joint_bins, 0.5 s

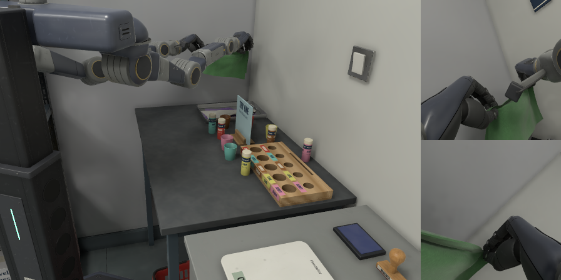R joints 12 77 4 18 -6 -8 -8, 882 -387 1155, 72 -30 -63, 66 0 75, 0, tips 14 33 124, 21 45 124, 4 45 124, -12 47 122, -28 49 109. L joints -34 75 21 20 -12 -4 11, 778 -220 1150, 60 -54 -59, -67 6 -74, 0, tips 15 -38 124, 20 -53 125, 4 -52 125, -13 -47 121, -28 -49 109. Torso joints 623. Base. Camera -696 -636 1451, 87 22 -44, 26 -97 3

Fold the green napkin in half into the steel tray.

128 128 129 128 127 128 128 0 128 128 128 128 128 128 128 128 128 128 128 128 128 128 128 128 128 128 128 128 128 128 0 128 128 128 128 128 128 128 128 128 128 128 128 128 128 128 128 128 128 128
